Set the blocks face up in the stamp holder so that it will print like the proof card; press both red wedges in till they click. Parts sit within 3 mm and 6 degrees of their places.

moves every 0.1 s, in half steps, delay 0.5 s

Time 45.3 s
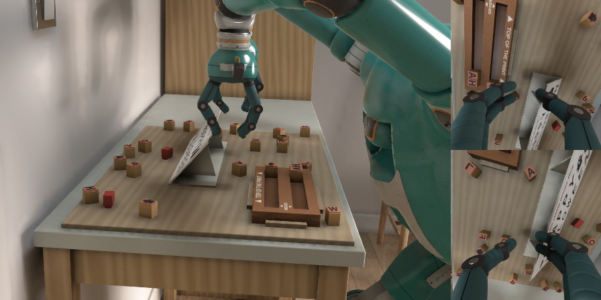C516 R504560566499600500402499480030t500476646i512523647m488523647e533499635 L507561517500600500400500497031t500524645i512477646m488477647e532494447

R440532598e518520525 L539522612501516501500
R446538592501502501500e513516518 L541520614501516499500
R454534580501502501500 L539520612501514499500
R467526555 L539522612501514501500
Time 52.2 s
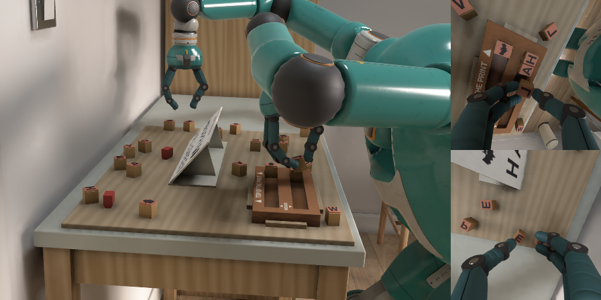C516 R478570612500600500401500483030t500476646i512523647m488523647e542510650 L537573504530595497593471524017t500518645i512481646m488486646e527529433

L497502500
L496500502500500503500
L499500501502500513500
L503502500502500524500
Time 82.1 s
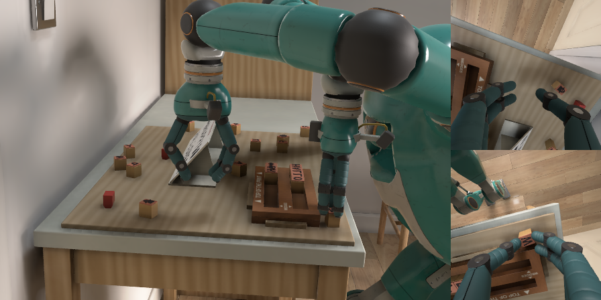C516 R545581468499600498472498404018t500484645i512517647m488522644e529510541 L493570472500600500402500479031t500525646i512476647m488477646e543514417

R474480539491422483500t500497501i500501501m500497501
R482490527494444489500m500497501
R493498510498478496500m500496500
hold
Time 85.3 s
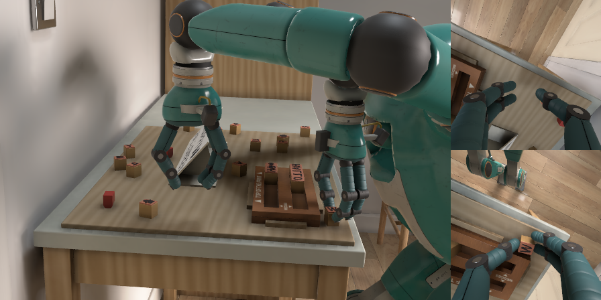C516 R547583469500600500539500408018t500482645i512516646m488519646e528516540 L490570463500600500405500467031t500525646i512476647m488477646e546514414

R486464514497464492500
R478472523495442487500
R468478533493422485500
R464482538488410480500e462530549
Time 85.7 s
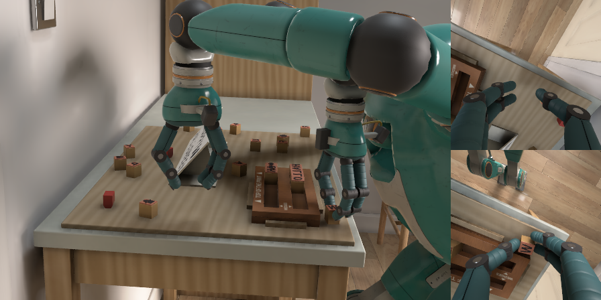C516 R547581469501600500540500408018t500482645i512515646m488519646e528514541 L490570463500600500405500467031t500525646i512476647m488477646e546514414

R463488539484404479500e464532549
R463492539483404481500
R465500536480410483500
R470504532478422485500
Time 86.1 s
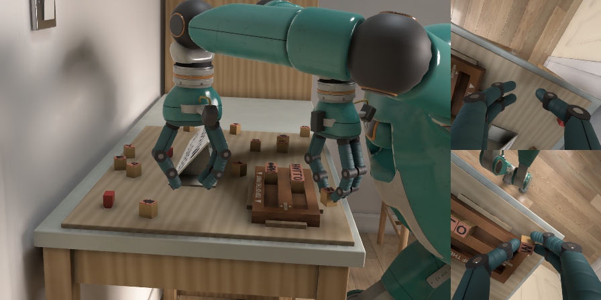C516 R544574473507600499566494425018t500482645i512515646m488519646e523516548 L490570463500600500405500467031t500525646i512476647m488477646e546514414

R479506522483446489500
R489504512491470495500
R496502504497486497500
R499502501500496500500
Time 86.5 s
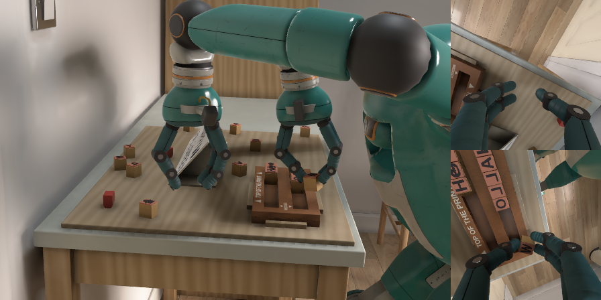C516 R536571481523597498596477486018t500482645i512515646m488519646e516524557 L490570463500600500405500467031t500525646i512476647m488477646e546514414

hold
hold
hold
hold
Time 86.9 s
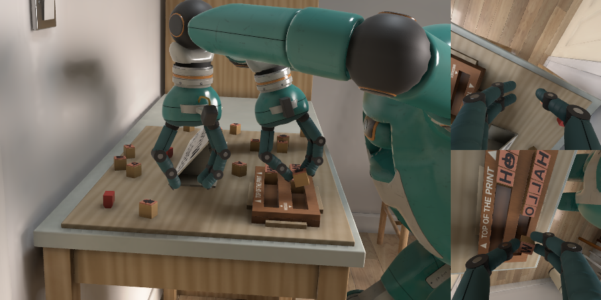C516 R532572485531595497593471522018t500482645i512515646m488519646e514528561 L490570463500600500405500467031t500525646i512476647m488477646e546514414

hold
R500512503e499500501
R503524506499498499500e496506510
R502526504e496516507
R500520503e497514506
R499514501
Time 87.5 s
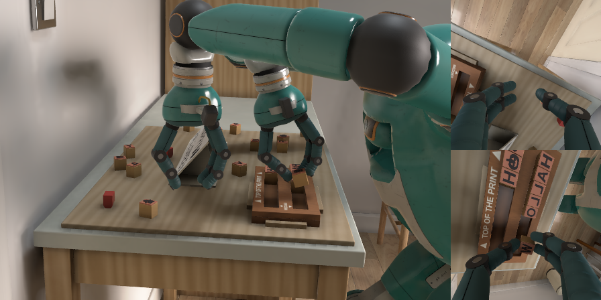C516 R532573485531595497593471523018t500482645i512515646m488519646e514529561 L490570463500600500405500467031t500525646i512476647m488477646e546514414

R497506500
R496504499
R494502500502500504500
R499500501502500513500
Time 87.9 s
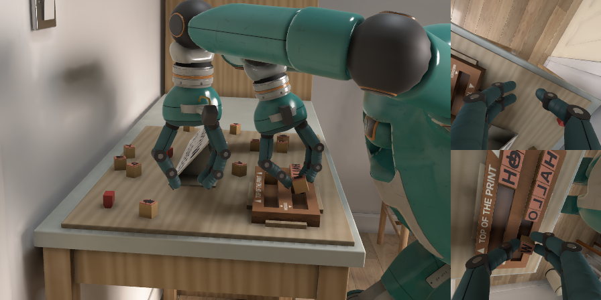C516 R532576486531595497592470524018t500482645i512515646m488519646e513530562 L490570463500600500405500467031t500525646i512476647m488477646e546514414

R504500501502500524500
R507502501502500530500 L500500500
R508504500502500532500
R509506503502500530500
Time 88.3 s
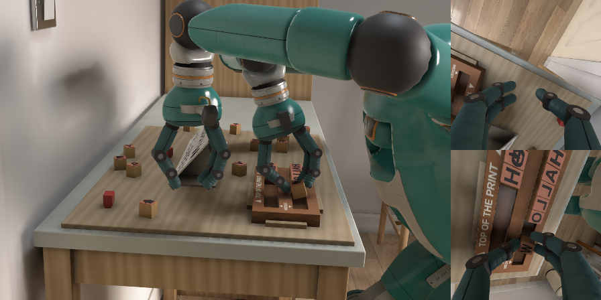C516 R532578486531595497592471524018t500482645i512515646m488519646e513531562 L490570463500600500405500467031t500525646i512476647m488477646e546514414

R510506504503500523500
R506506506t500501500m500496499
R503504506500500503500
Rm500497499
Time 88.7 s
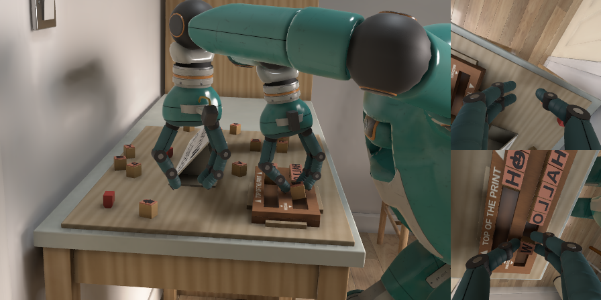C516 R532579486517599499596484524018t500482645i512515646m488519646e514527561 L490570463500600500405500467031t500525646i512476647m488477646e546514414

Ri500499500
Rt500502499
hold
Rm500498500
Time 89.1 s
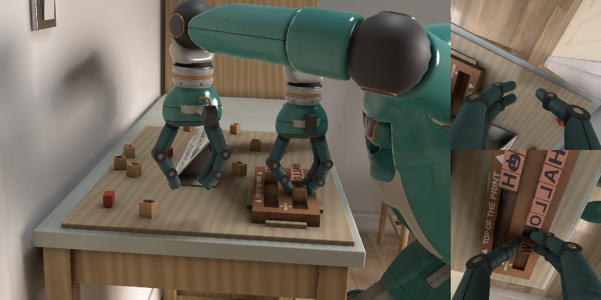C516 R534580487500600500597500524018t500482645i512515646m488519647e515523559 L490570463500600500405500467031t500525646i512476647m488477646e546514414

R500502500t500501500m500499500
Rt500499500i500501500m500501500
R500500500t500497500i500503500m500502500
R500498500t500496500i500504500m500504500
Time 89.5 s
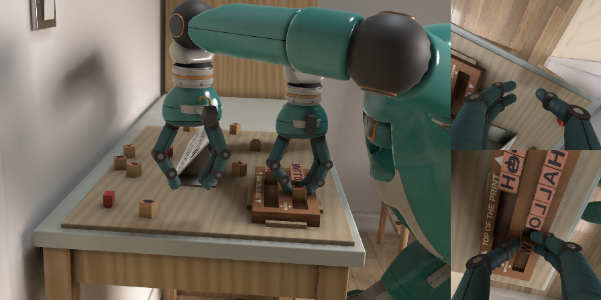C516 R534580488500600500597500524018t500482645i512515646m488519646e515524560 L490570463500600500405500467031t500525646i512476647m488477646e546514414

R500492500i500504500
R500486503t500497500i500506500m500503500
R496478513500502500500t500497501m500501500e499480513 Le500500500
R491470527500504500500i500504501
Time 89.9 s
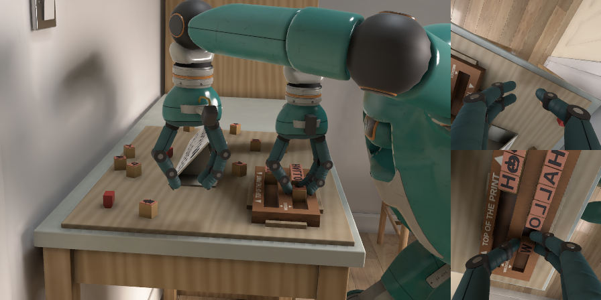C516 R534580488500600500597500524019t500481645i512515646m488519647e515524560 L490570463500600500405500467031t500525646i512476647m488477646e546514414

R481468554500508500500 L503498508500502500500
R475472581500510500500 L509494522500508500500
R467476598500512500500 L518486551499518501500
R466476605500512500500e487488609 L530480576500526503500
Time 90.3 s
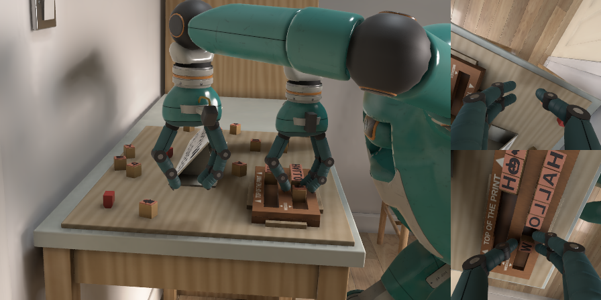C516 R534579488500600500597500524026t500478645i512519646m488523647e515523560 L490570463500600500405500467031t500525646i512476647m488477646e546514414

R466478608501514499500e496486612 L538474594500532503500
R466478608501514499500 L542472604500536503500
R464478610503514500500 L544474608499538501500
R464480610501514501500 L542478607499538501500e460478562
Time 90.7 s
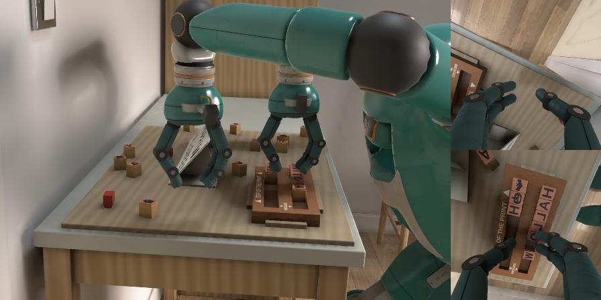C516 R530572499500600500598500519031t500476646i512523647m488523647e512519571 L490570465500600501405500470031t500525646i512476647m488477646e545514415

R464478607500512500500 L542488607499538501500e461480567
R464480607501512499500 L542500607501538501500e461486573
R464480607503514500500 L542516607501538501500
R466484608501514501500 L541530602499536501500
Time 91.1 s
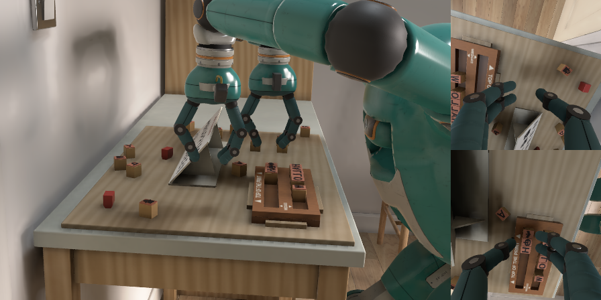C516 R523567522500600499600500509031t500476646i512523647m488523647e510517595 L498564484498600500400498492031t500525646i512476647m488477646e540511421

R466490608500514500500e556500589 L535542588499530501500
R464496607500514500500e561498583 L526550569500524503500
R464498604500514500500e563502576 L515550539501516501500
R466500605501512499500e562504568 L509542517
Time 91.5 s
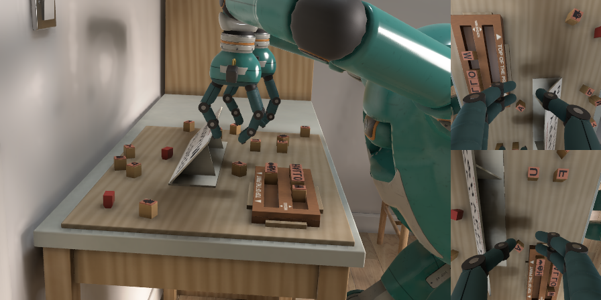C516 R515563545500600499600500499031t500476646i512523647m488523647e516517619 L507562507496600500402496521031t500525646i512476647m488477646e531507436

R466506603503512500500e559502557 L502528504500502500500
R468512594501512501500 L500516500
R476524571500510500500 L500506500
R484536546500506500500
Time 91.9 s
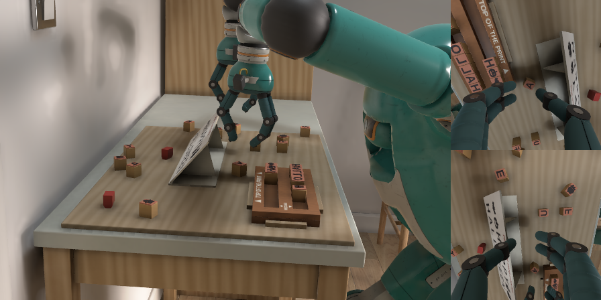C516 R506560572500600499599500487031t500476646i512523647m488523647e531517643 L514571527495600501410495544031t500525646i512476647m488477646e523511453

R492544520
R497548506 L499500499
R500548500
R500542500
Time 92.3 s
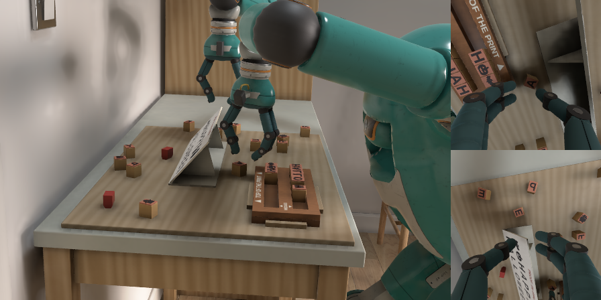C516 R500562591500600500598500479031t500476646i512523647m488523647e541518652 L515576528495600501411495546031t500525646i512476647m488477646e522513454

R500528500
R500516500
R500506500
hold
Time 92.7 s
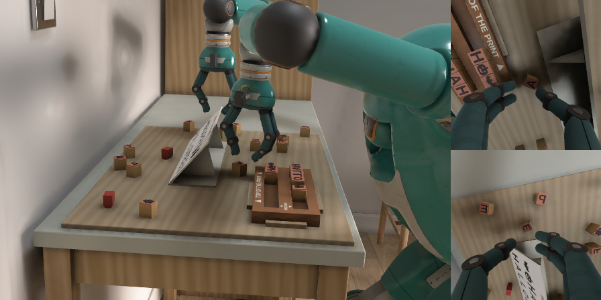C516 R498570597500600500597499477031t500476646i512523647m488523647e544520655 L515577528495600501411495545031t500525646i512476647m488477646e522513454

hold
hold
hold
hold
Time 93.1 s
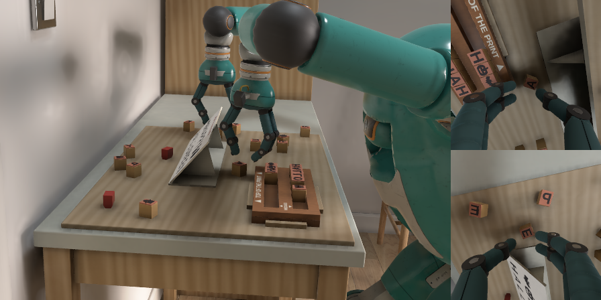C516 R498577597500600500597500477031t500476646i512523647m488523647e544522656 L515577528495600501411495545031t500525646i512476647m488477646e522513453

hold
L490510504500500494500
L482520507500500489500
L485526505
L493522502
R501500499 L497516500
L497512500t500495500i500504500m500504500
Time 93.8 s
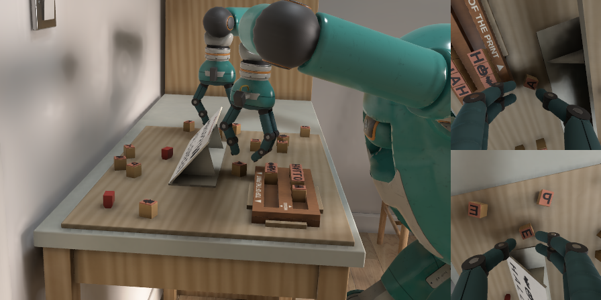C516 R498577597500600500597500477031t500476646i512523647m488523647e544522656 L514577528496600501411496545031t500525646i512476647m488477646e521514454

L499508501t500494500i500505500
L500504500t500494500i500505500m500504500
Lt500496500i500505500m500504500
L501500499t500498499i500501500m500501500
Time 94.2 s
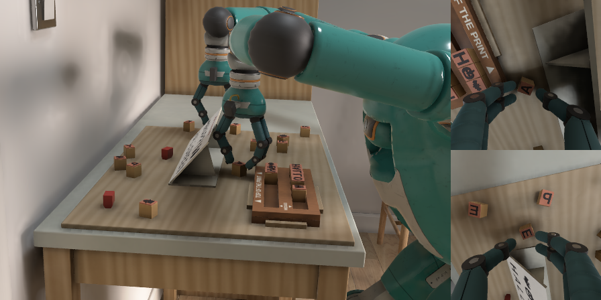C516 R498577597500600500597500477031t500476646i512523647m488523647e544522656 L512582529500600501411500545031t500525646i512476647m488477646e520517455

L501500499t500497499i500502499m500501500
L501500499
Lt500496499i500504499m500502500
hold
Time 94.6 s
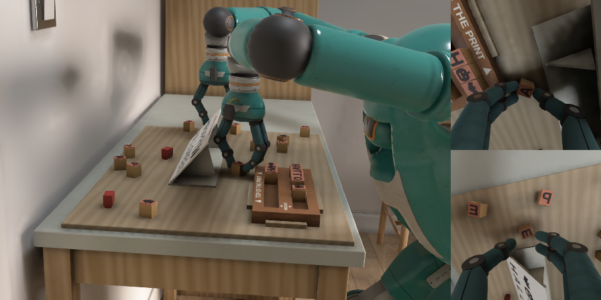C516 R498577597500600500597500477031t500476646i512523647m488523647e544522656 L512583529500600501411499545021t500519646i512481647m488481646e520518455

L500496500t500497499
L503490500
L503482500
L506478500
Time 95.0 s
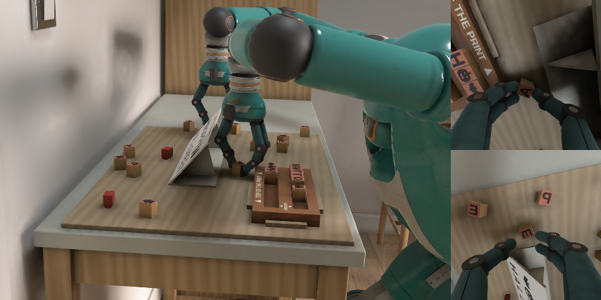C516 R498577597500600500597500477031t500476646i512523647m488523647e544522656 L512583529500600501411499545018t500517645i512481647m488483646e520518455

L506474500
L507474498
L504482498
hold
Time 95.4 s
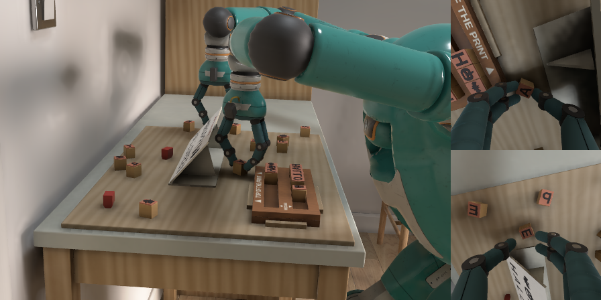C516 R498577597500600500597500477031t500476646i512523647m488523647e544522656 L513581529500600501411500545017t500517645i512481647m488484646e520517455

hold
hold
R502506504 L499494499
R506514508500498500500 L497484494
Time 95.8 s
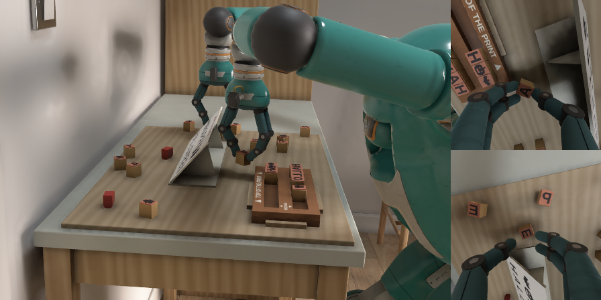C516 R498577597500600500597500477031t500476646i512523647m488523647e544522656 L514576528500600501411499545017t500517645i512481647m488484646e521514454

R506520506 L492464479500494500500
R501520501500498500500 L485448458499486499500
R500516500 L473442430500476500500e530468443
R500512500t500505500i500495500m500496500 L464446407500468500500
R500508500t500506500m500495500 L459464392500464500500
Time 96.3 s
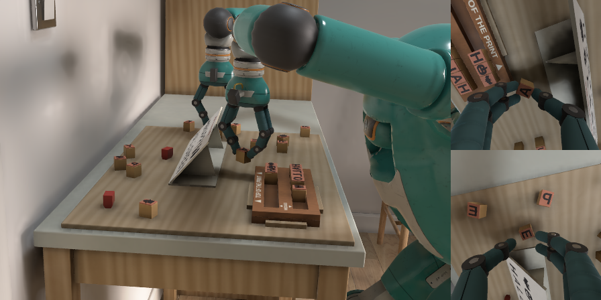C516 R499579598500600500597500477031t500476646i512523647m488523647e545522656 L513575528500600501411499545017t500517645i512481647m488484646e522513454

Rt500506500i500495500m500495500 L458486388500464500500
Rt500502500i500498500m500498500 L458506388499464499500
Rt500504498i500497499m500497499 L458516388499462499500
L456526386500462500500
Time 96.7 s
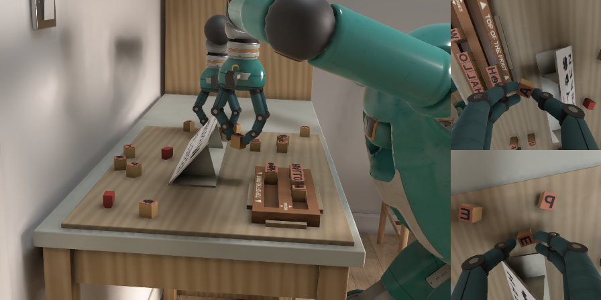C516 R499582599500600500598500478029t500477646i512522647m488522647e545523657 L508563514500600501405499530017t500517645i512481647m488484646e528508442

Rt500504499i500496499 L456528386500464500500e543516444
L461528396500466500500e537508458
Ri500495499 L467524410499470501500e530508468
R500494500 L477518440499480501500e515512481
